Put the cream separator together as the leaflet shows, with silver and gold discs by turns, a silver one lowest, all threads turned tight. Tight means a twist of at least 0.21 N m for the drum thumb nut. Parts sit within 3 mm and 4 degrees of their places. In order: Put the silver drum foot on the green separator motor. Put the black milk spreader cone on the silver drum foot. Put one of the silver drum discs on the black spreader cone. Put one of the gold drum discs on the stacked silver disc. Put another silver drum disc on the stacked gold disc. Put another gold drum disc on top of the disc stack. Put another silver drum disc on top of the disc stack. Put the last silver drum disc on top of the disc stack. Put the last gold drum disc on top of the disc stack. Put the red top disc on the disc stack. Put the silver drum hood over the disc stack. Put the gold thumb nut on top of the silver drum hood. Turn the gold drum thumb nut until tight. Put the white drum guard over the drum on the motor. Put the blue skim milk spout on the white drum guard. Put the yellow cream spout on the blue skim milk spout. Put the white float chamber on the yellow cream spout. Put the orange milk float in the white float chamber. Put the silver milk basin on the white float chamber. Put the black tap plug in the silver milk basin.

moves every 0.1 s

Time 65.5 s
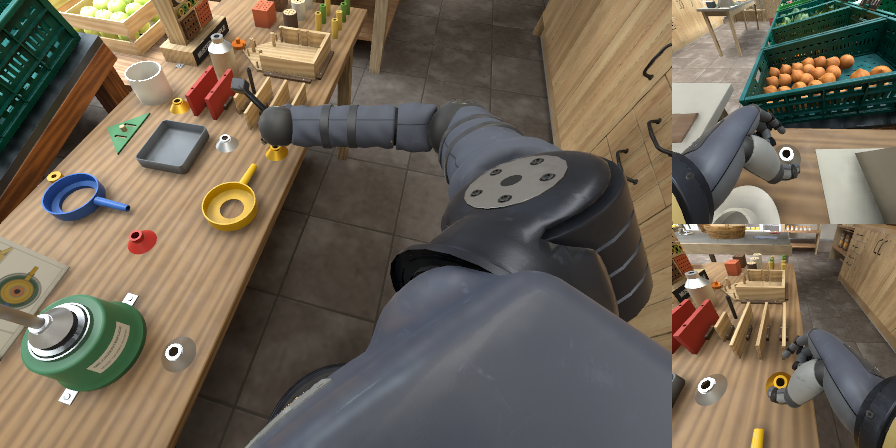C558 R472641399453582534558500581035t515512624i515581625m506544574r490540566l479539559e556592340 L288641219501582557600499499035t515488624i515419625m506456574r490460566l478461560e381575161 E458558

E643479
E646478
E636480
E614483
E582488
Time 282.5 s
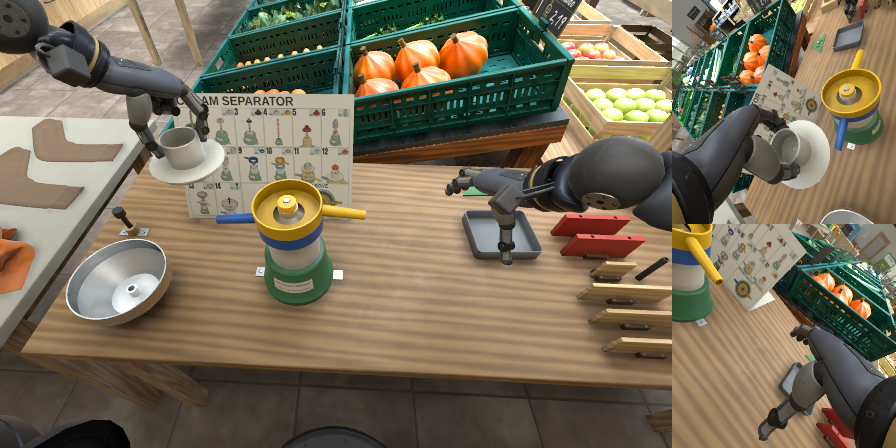C551 R560608329500600499472501596096t515469612i521624612m504625613r488625610l471620589e631556256 L439578349500600500428500430052t515488624i524421625m507422625r490457556l478458551e371552276 E509550

R549519492500514500500 L529471486
R548520491500514500500 L520479491t503477496m499512497
R549522492500513499500 L512488495
R548523492500512499500 L505495498
R547523492500511500500
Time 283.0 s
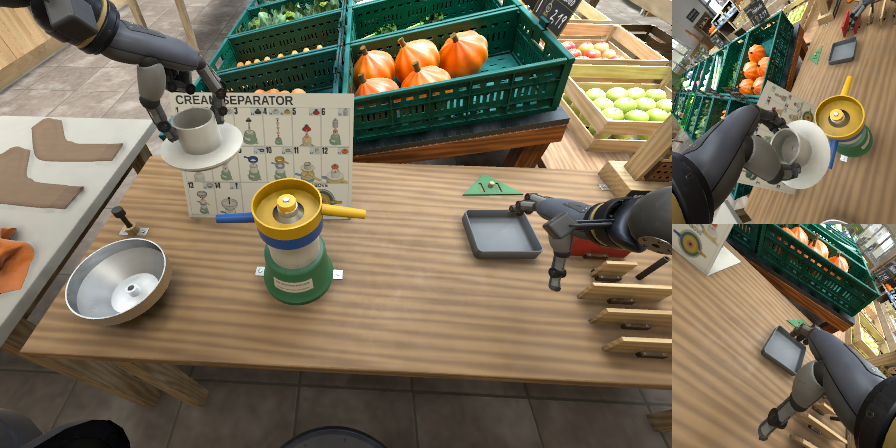C551 R587619325500600499497501600096t515469612i521624612m504625613r488625610l471620589e637559237 L449568345500600500428500431052t516488624i524421625m506422625r490457556l478458551e374548281 E509550

R543522492500508500500
R538520493500505500500 Lt500477496
R528514495
R517509497
R507504499
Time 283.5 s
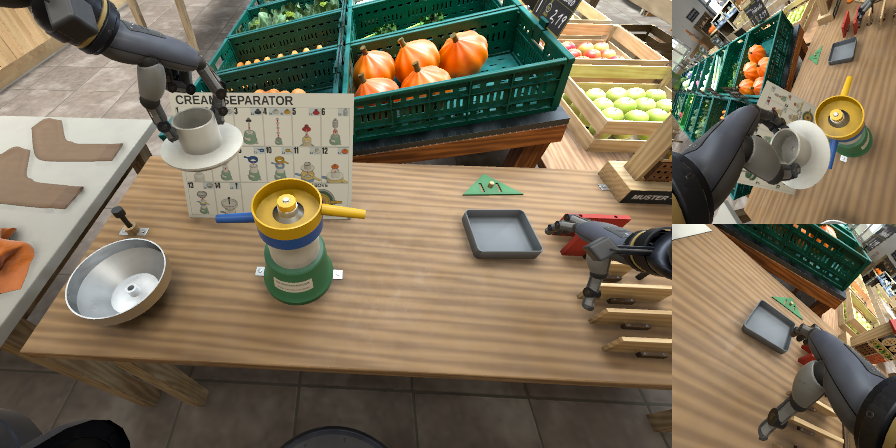C551 R604628322499600499506501600096t515469612i521624612m504625613r488625610l471620589e638560227 L449568345500600500428500431052t515488624i524422625m506422625r490457556l478458551e374548281 E509550

hold
hold
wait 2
Rt500502502i501498502m501499501r500498500
Rt500507505i502492506m501494504r499476507l500493506
Rt501512509i502486510m502488509r500436497l503463517
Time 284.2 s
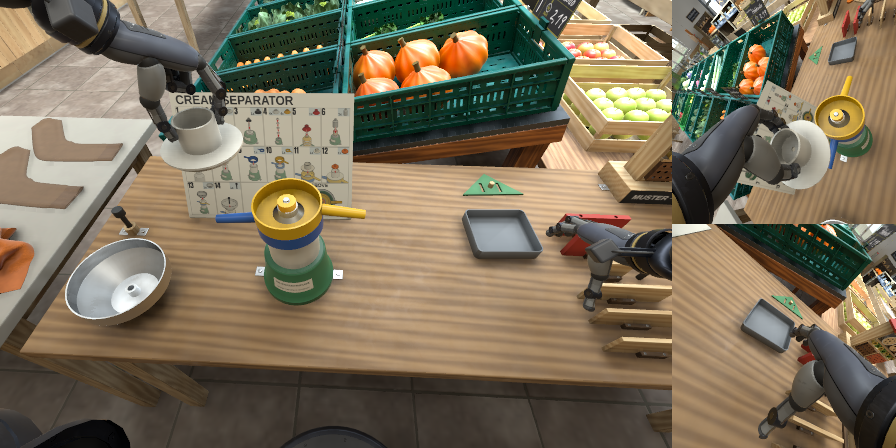C551 R605628322500600499506501600096t515471614i522621615m504623615r487618612l471619591e638560227 L449568345500600500428500431052t515488624i524422625m506422625r490457556l478458551e374548281 E509550

Rt498516509i502485509m502485510r502425471l506429502
Rt501512506i501489506m501487507r503446454l507430469
Rt500507503l506459458
Rl501491471
Rl500499491
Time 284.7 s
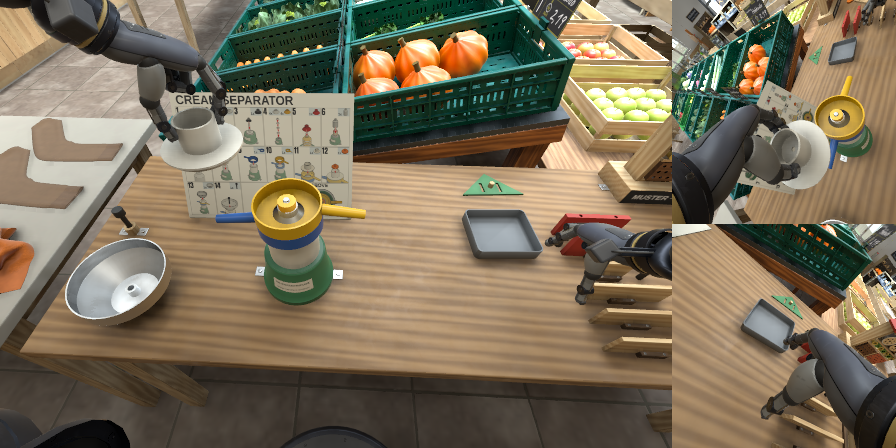C551 R605628322500600499506501600096t515487623i524606624m506606625r490540571l478539565e638560227 L449568345500600500428500431052t515488624i524422625m506422625r490457556l478458551e374548281 E509550

Rr500500498l501500498 B499500499
Rr500500495l501500496 Lt500477496 B494500491
Rr500500498l501500498 L500499499 B484500476
R501499497r500500498l500500498 L501498498 B473501457
Rr500500499l500500499 B464502440
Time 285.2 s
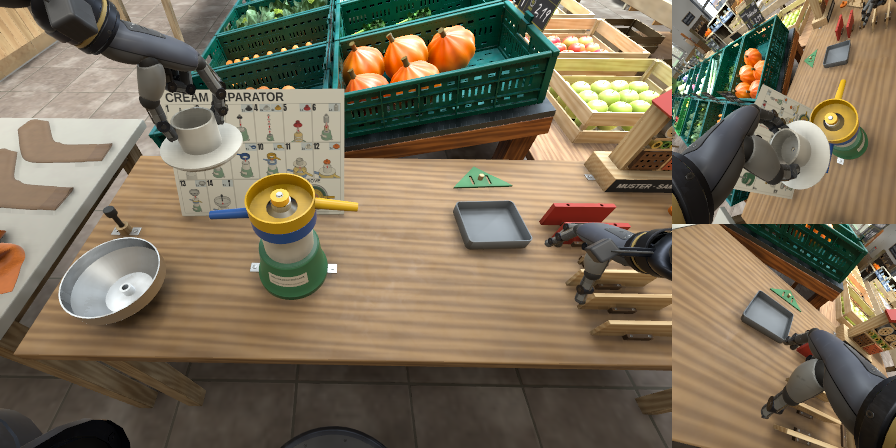C551 R605628321500600499505501600096t515488623i524606624m506606625r490540568l479539561e639560226 L449569345500600499428500431052t514488624i524422625m506422625r490457556l478458551e374548280 E509550

L503497495 B458503429
R501499497 B454504425
L500500500500501500500 B453504426
B456504432
B463503442
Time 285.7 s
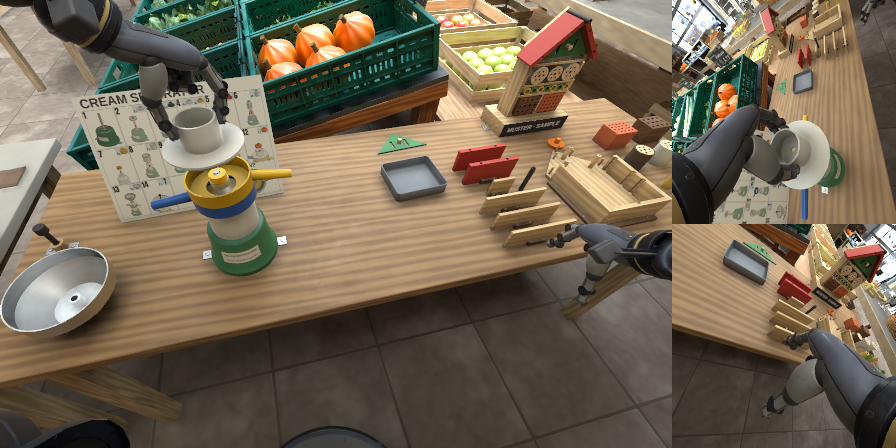C551 R605628321499600500506501600096t515488623i524606624m506606625r490540567l479539560e638560227 L449568345500600500427500431052t514488624i524422625m506422625r490457556l478458551e374548282 E509550

B471503456
R499501503 L499501503 B482502473
L498502503 B494502489
R498501504 L497502503500499499500 B505501495
B516501487
